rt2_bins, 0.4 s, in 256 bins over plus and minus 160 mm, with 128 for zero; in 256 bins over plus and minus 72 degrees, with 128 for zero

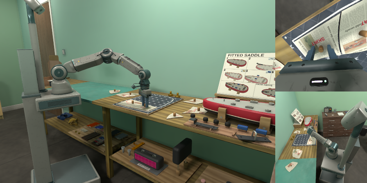R 563 -405 32, 0 0 -100, 6 100 0, 42. Base. Camera -125 -1498 421, 49 85 -22, 86 -50 -3

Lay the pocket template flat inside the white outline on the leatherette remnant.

0 128 128 139 128 128 129 157 128 128 128
